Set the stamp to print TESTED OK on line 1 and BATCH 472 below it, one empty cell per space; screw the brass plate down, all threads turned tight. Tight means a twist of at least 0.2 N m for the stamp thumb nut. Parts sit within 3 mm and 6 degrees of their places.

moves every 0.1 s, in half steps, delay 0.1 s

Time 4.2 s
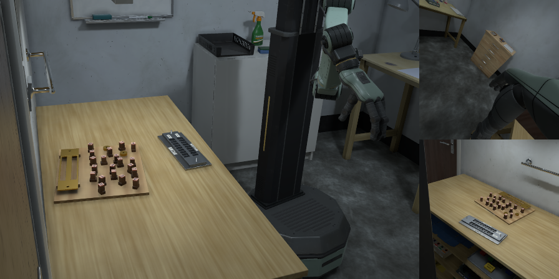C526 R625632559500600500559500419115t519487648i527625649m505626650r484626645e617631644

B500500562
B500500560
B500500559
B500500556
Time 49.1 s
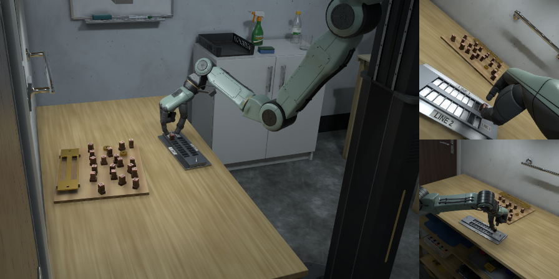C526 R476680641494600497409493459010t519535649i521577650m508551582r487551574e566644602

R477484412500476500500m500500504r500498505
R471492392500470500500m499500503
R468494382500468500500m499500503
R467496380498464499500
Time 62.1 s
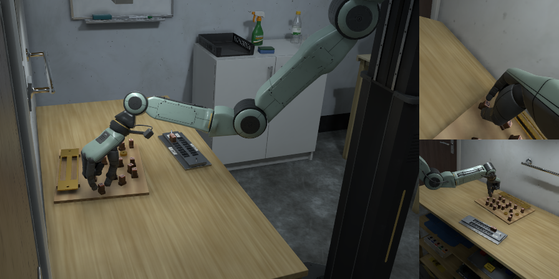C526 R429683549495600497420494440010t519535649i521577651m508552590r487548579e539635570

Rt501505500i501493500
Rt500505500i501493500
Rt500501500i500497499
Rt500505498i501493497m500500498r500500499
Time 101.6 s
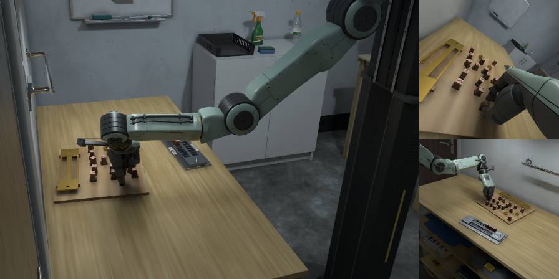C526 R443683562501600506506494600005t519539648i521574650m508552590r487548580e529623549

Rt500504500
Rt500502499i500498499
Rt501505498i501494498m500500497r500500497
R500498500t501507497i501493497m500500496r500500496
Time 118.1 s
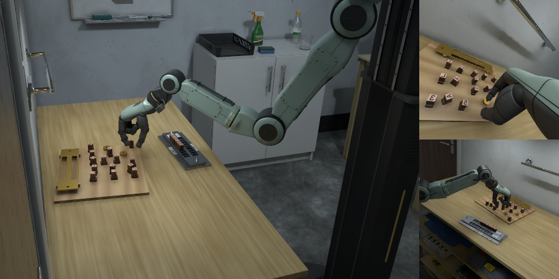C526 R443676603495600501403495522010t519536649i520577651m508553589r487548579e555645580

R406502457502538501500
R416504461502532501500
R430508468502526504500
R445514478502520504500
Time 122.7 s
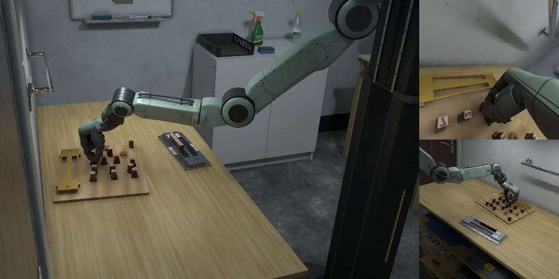C526 R414683590496600504419494558001t519541649i521570650m508552586r487548575e530627570

R529446507504488501500m500500496r500501497
R547450512504480501500
R564466516504476501500m500500496r500501497
R577484522504474501500
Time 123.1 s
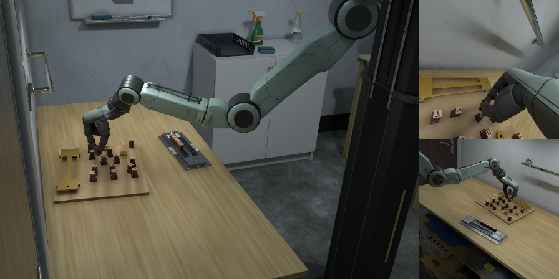C526 R420672592494600506414492551001t519541649i522570651m508552581r487549571e536632571

R586492526504470501500m500500497r500501497
R598494529504464501500m500501498
R609498531504460501500
R612500534505458503500m500502498r500501499
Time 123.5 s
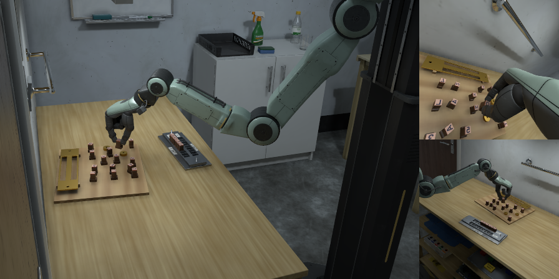C526 R438669597491599508405489529001t519541649i522570651m508552577r487550568e554644575

R610502532505458503500
R610504532503458502500
R609504534503458502500
R609506534503460502500
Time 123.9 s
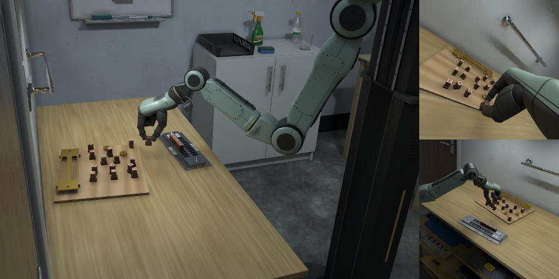C526 R462669604485598509401485498002t519541649i522570651m508554575r487551567e574652578

R608514533503462502500
R604524531502466504500
R580536524501474503500
R542550513502484501500
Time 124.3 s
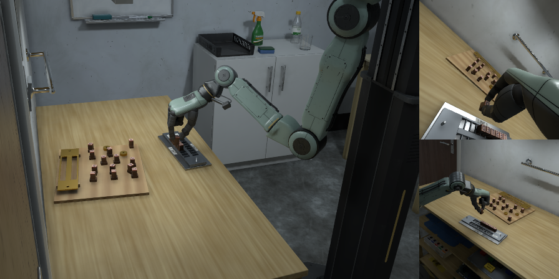C526 R485671611479597506407481470002t519541649i522570651m508554575r487551567e589656577

R511548505
R502528501
R502512501
R502502501500500500500
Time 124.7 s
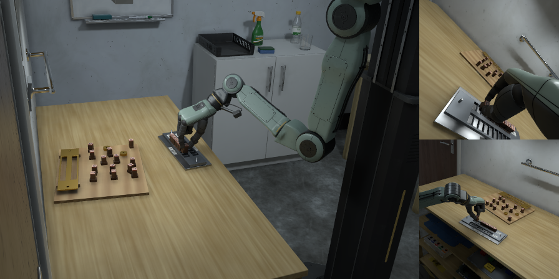C526 R491680613477597506409481463002t519541649i522570651m508554575r487551567e593656575

hold
Rt502509498i500492498
hold
hold
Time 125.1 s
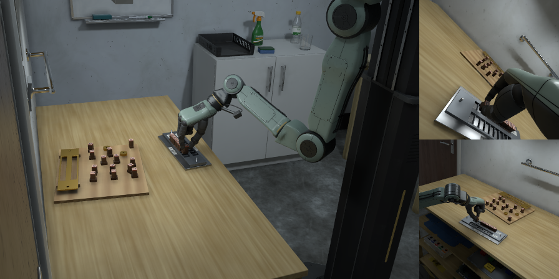C526 R491680613477597506409481463002t520541649i522570651m508554575r487551567e593656575

hold
hold
R499502502
R498504503
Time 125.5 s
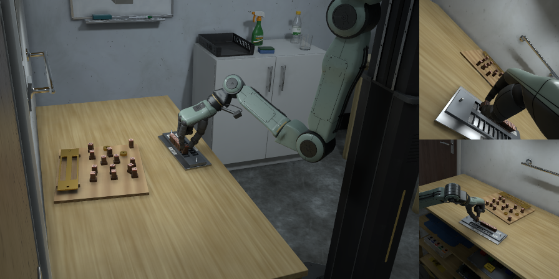C526 R491680613477597506409481463002t520541649i521571651m508554575r487551567e593656575

R499504502
R500506500
R502506501
R503504502501500498500
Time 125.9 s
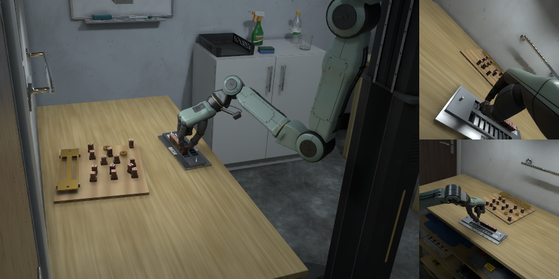C526 R491681614477597505409481463002t520541649i521571651m508554575r487551567e593656575

R500502500503500492500
R497502498506500487500i501490497
R495502497507502486500
R493502496506502487500
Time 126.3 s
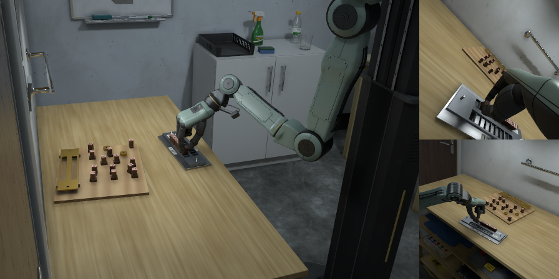C526 R491682614484598509408488463002t520541649i521571651m508554575r487551567e592656576

hold
R501500496499500497500
R501502498493500496500
R498502503487500494500
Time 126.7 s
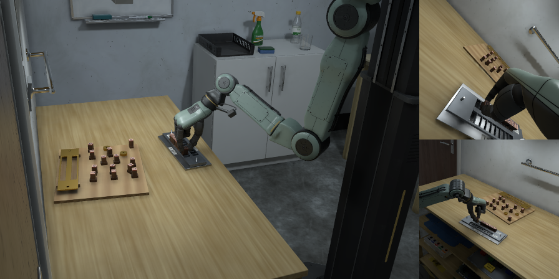C526 R490682613489599510407493463002t520541649i521571651m508554575r487551567e589656576

R494504508483500493500
R494504508483500493500
R497502505
R499500502497500498500
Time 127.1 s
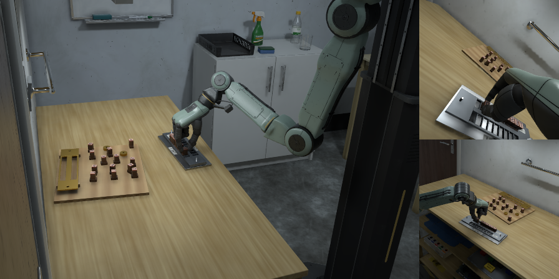C526 R489683614494600498407493464002t520541649i521571651m508554575r487551567e585655581

hold
hold
R500502500t500504499i501495499
R500504500t500501500i500499500
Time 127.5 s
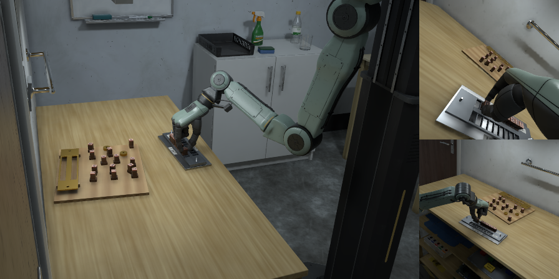C526 R489683614494600498407494464002t520541649i521571651m508554575r487551567e584654581

R500504500t500499500i500501500
hold
Rt500499500i500501500
R500498500t501499500i500501500
R500490500t500495499i499505499m500500501r500500501
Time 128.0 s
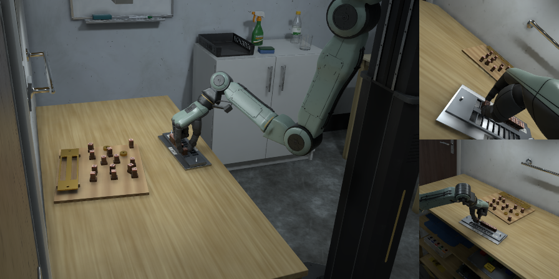C526 R489684614494600498407494464005t520540649i521572651m508554575r487551567e584654581

R498480499t500494499i499506499m500500502r500498506
R492474497500508500500t499496499i499504499m500498508
R480472494500516500500t500499500m500498510r500499506
R452476485500532500500m500499505r500499506
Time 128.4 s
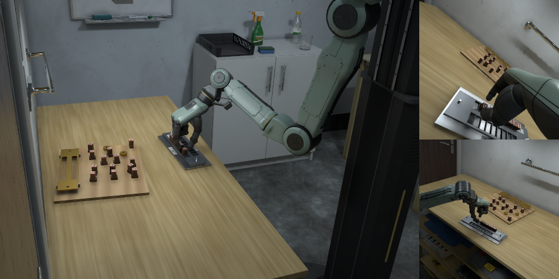C526 R489680614494600498406494466012t520534648i520578650m508554578r487550572e584654582

R426482477500546500500i500499500m500500503r500499506
R417490474500554500500t500501500m500500503
R415494472502558501500m500500503
R418496475502558501500m500500503r500500501
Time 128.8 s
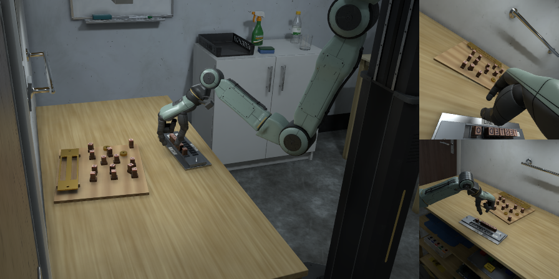C526 R475676610495600499400495497011t520535649i521577650m508552585r487548579e579653580

R421498474502558501500m500500503
R421500474502558501500
R421500474502558501500
R421500474502558501500
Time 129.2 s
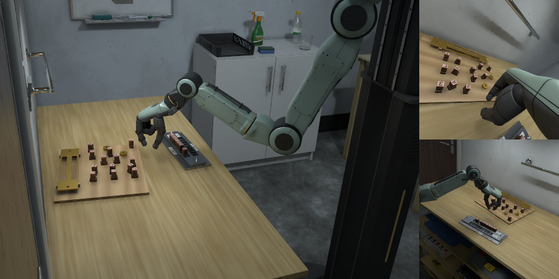C526 R458676604496600502408495540010t520535649i521577650m508552589r487548580e568650576

R425502476502556501500
R426502477502552501500
R432500479502546501500
R443500481502538501500
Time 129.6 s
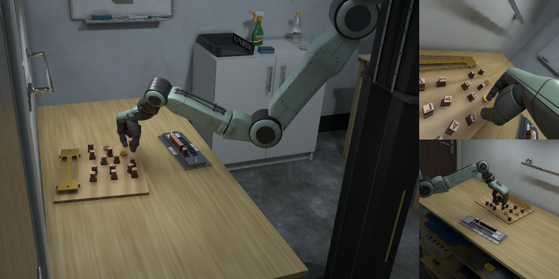C526 R441676599497600504433495574010t520535649i521577650m508552589r487548580e549642571

R449502483502534501500
R451502484502532501500
R455506485500528500500
R462512489500524500500
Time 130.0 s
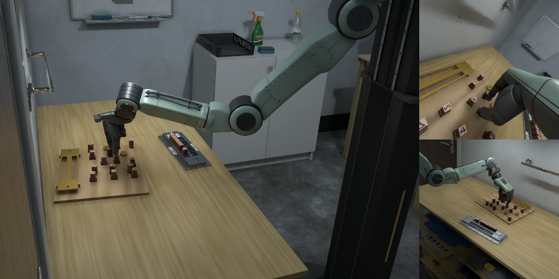C526 R429677595498600505456494589010t520535649i521577650m508552589r487548580e533630567

R469512492500518500500
R483508493500510500500
R496506499
hold
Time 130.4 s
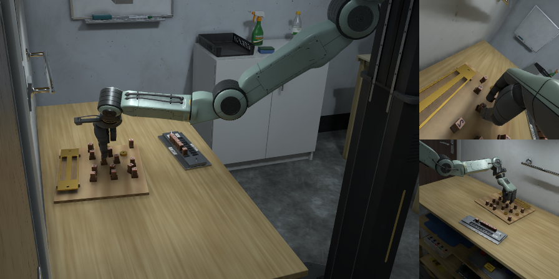C526 R422679593499600506469494595010t520535649i521577650m508552589r487548580e522618565

hold
hold
hold
hold
R501510498
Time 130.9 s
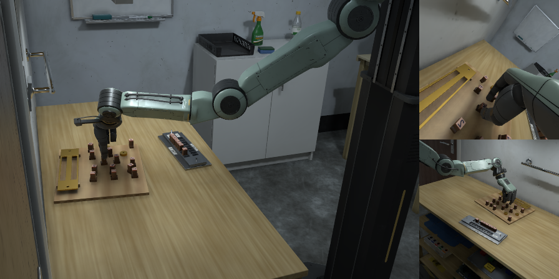C526 R422679593499600506469494595010t520535649i521577650m508552589r487548580e523618565

R501522498
R500520500
R500510500
R500504500
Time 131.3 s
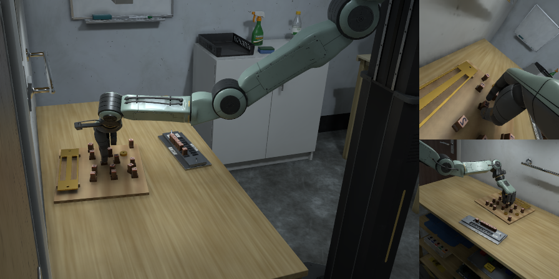C526 R422683593499600506469494595010t520535649i521577650m508552589r487548580e522618565

R500502500
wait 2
Rt500503500i501497500
Rt500504500i501495500
Rt500504500
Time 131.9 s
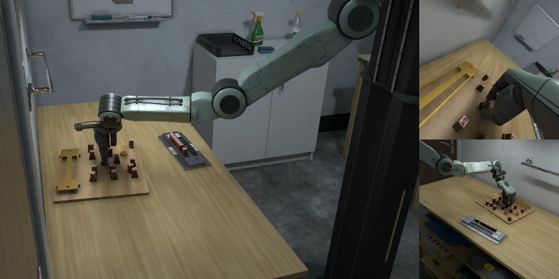C526 R422683593499600506469494595009t520536649i521576650m508552589r487548580e522618565

Rt500504500i500495500
Rt500504500i500495500
Rt500499500i500499500
Rt500503499i501496499m500500499r500500499
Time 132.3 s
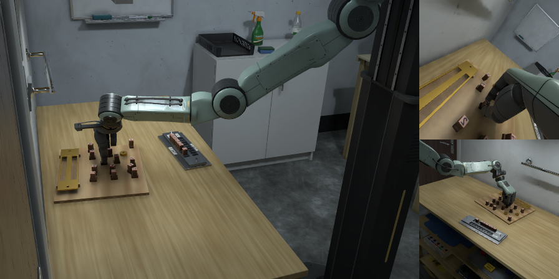C526 R422683593499600506469494595003t520540649i521571651m508552589r487548580e522618565

Rt500507497i501493497m500500496r500500496
R500490500
R500472500t501508498i501493498m500500496r500500496
R505464503502492501500m500500496r500500497
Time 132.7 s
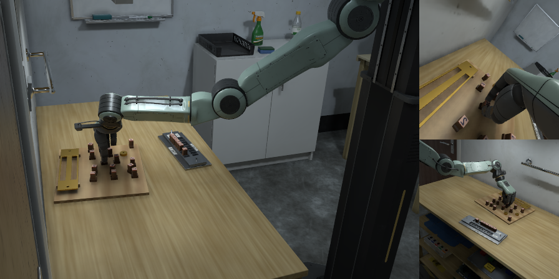C526 R422683593499600506469494595002t519540648i521570650m508552586r487548576e522618565

R515470510500480500500m500500496r500500497
R522480517500472500500m500500496r500500497
R522480517500468500500m500500496r500501497
R525482517500466500500
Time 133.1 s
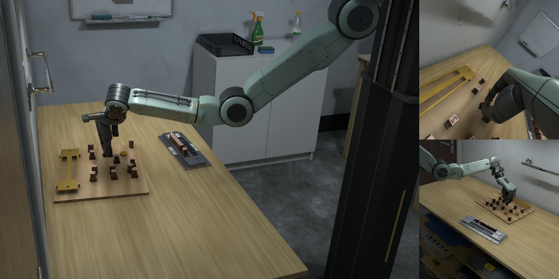C526 R425676595498600506457494590001t520541648i522570650m508552582r487548573e529626567

R534488525500458500500m500500496r500501497
R542494530500448500500
R544494534499444502500
R544496534500444500500m500502499r500501498
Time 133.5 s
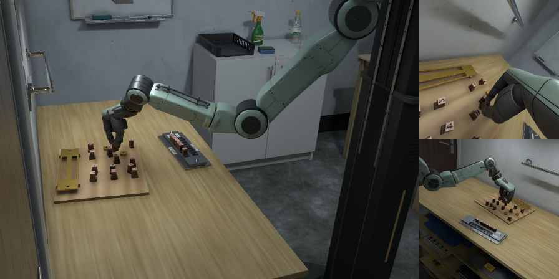C526 R432673600496600505430494571001t520541648i522570650m508552577r487550569e542637572

R544500532500442500500
R542502530498440499500
R543502533498442499500
R542500535498442499500
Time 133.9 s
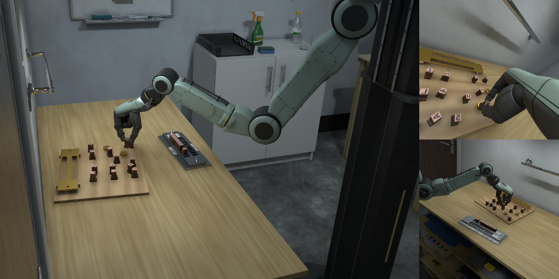C526 R442673607494600503406494534002t520541648i522570650m508554576r487551567e554644580

R544504534498440499500
R544506534498440499500
R546512535498438499500
R546520535498436499500
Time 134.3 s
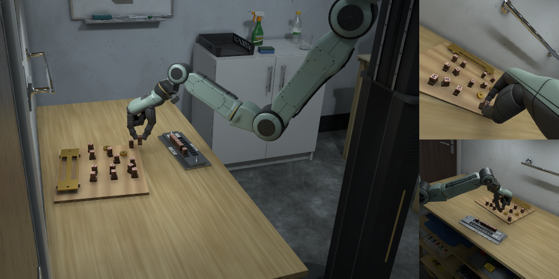C526 R451673614493600500401494490002t520541648i522570650m508554576r487551567e558645588

R546530535498438499500
R533540527499450497500
R517550514499464497500
R505542503499480497500
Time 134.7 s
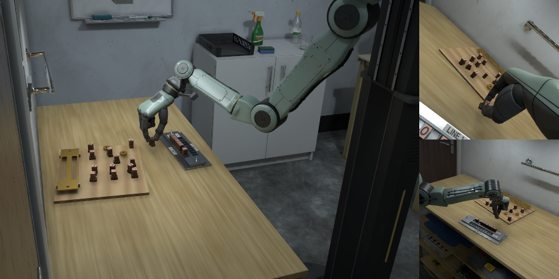C526 R460679621494600497415493448002t520541648i522570650m508554576r487551567e557642597

R501524498
R500510500500498500500
R500506500
R500504500
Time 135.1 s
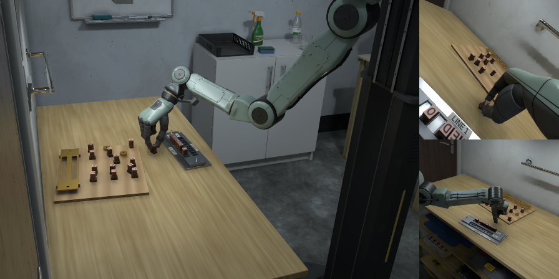C526 R461686622495600496420494440002t520541648i522570650m508554576r487551567e556640599

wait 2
Rt501504499i501495499r500501500
Rt500501500i500499500r500501500
Rt500499500i500501500r500499500
Rr500499500
Rt500499500i500501500
Rt500499500i500501500
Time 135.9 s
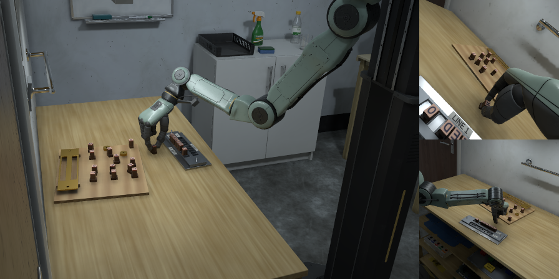C526 R461686622495600496420494440005t519539648i522572651m508554576r487550567e556640599

Rt500496500i499504500
hold
Ri499504500m500500502r500499503
Rm500498508r500499506
R500492500m500499505r500500508
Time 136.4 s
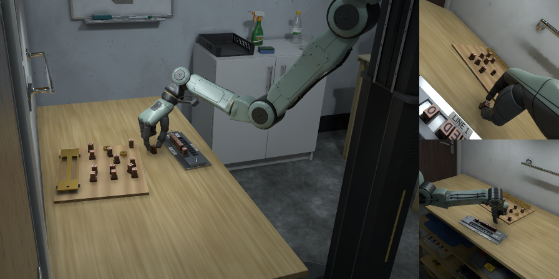C526 R461686622495600496420494440011t519535648i521576650m508554577r487550569e556640599

R500472500m499499508r500499507
R500460500500510500500m499500506r500499506
R500466500500534500500m500500506r500499504
R501478498500556500500
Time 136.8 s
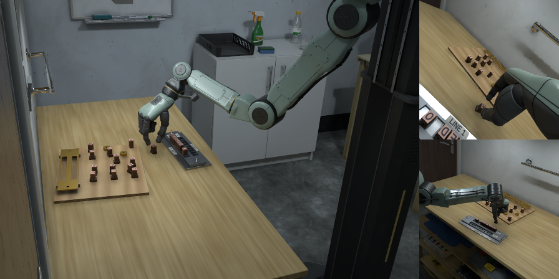C526 R461680622495600497416494446010t519535648i521577651m508552587r487548578e556640598

R502484497500568500500m500500502
R501488498500572500500
R501494498500570500500
R501500498502568501500
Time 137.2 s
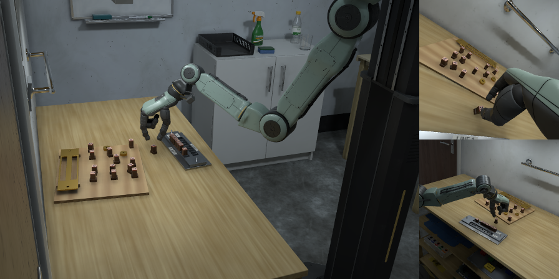C526 R461677622494600499400494494010t519535648i521577651m508552589r487548579e565647590

R501506498503566499500
R500510500503564499500
R500512500503564499500
R498514499500564500500
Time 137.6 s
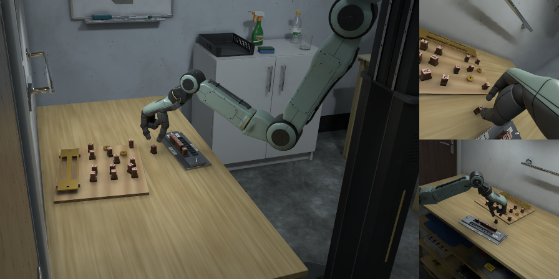C526 R461678622494600502410494543010t519535648i521577651m508552589r487548579e569650582

R498514499500560500500
R500512500501550498500
R500510500501536498500
R498508499501518498500
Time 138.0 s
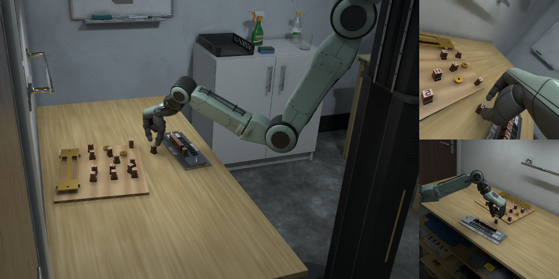C526 R461681622496600504435494576010t519535648i521577651m508552589r487548579e567650578

R501506498501506498500
hold
R500502500
hold
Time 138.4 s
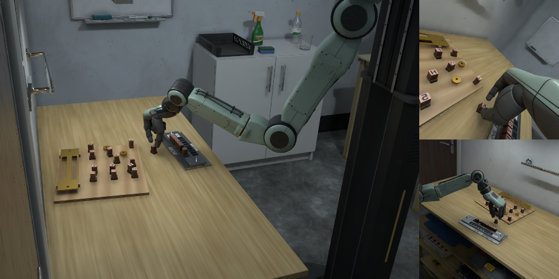C526 R461682622497600505439494579010t519535648i521577651m508552589r487548579e566650577

hold
hold
R499510502
R499522502500498500500
R500522500
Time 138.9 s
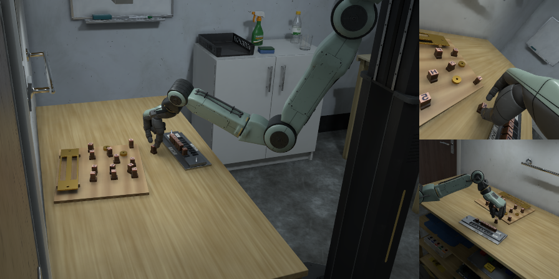C526 R461683622497600505439494579010t519535648i521577651m508552589r487548579e566650577

R500514500
hold
hold
hold
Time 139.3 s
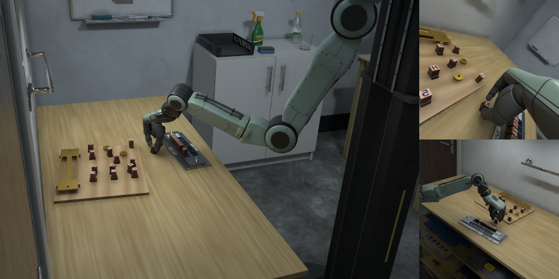C526 R461686622497600505438494578010t519535648i521577651m508552589r487548579e566650577

Rt500503500i500495499
Rt500504500i501493500
Rt500504500
Rt500504500i501495500
Rt500504500i501494500
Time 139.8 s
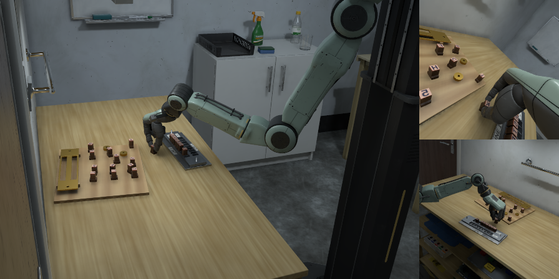C526 R461686622497600505438494578004t519539649i521571651m508552589r487548579e566650577

Rt500501500i500496499
Rt501505498i501493497m500500497r500500498
Rt501507498i501492497m500500496r500500496
R500490500t501510498i501492498
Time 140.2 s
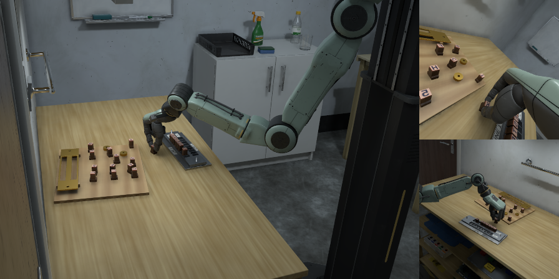C526 R461686622497600505438494578003t519539649i522569650m508553588r487548578e566650577

R500474500t501509498m500500496r500500496
R507456497504488501500m500500496r500500497
R517444492507464500500m500500496r500500497
R534450484507448500500m500500496r500501497
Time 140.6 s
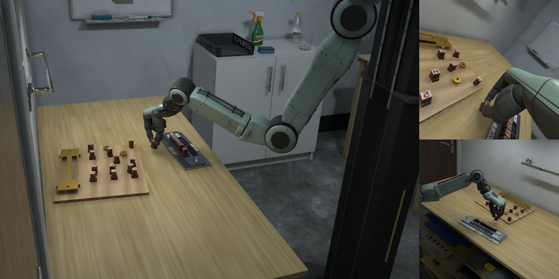C526 R462679621496600507432492573002t519540649i521569651m508553583r487548573e567650577

R550464478507440500500
R562480476508436503500m500500496r500501497
R563490474508434503500
R563496474507434504500m500501497r500501497
